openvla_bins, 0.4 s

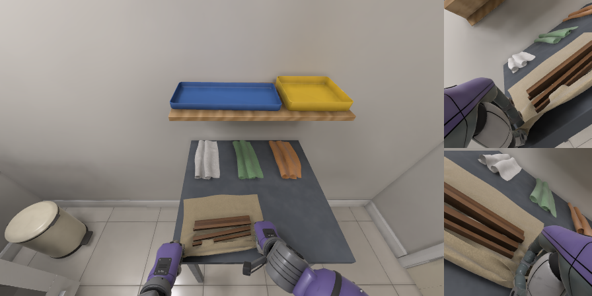R 122 319 578, 0 71 70, 0 -70 71, 0, tips 18 42 105, 19 52 106, 6 45 62, -10 43 55. L -129 335 523, 0 50 86, 0 86 -50, 0, tips 16 -44 122, 21 -57 125, 4 -55 124, -13 -52 122. Base. Head 0 45. Camera 631, 0 -71 -70

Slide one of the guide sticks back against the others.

129 126 125 128 128 128 0 128 128 128 128 128 128 128 128 128 128 128 128 128 128 128 128 128 128 0 128 128 128 128 128 128 128 128 128 128 128 128 128 128 128 128 128
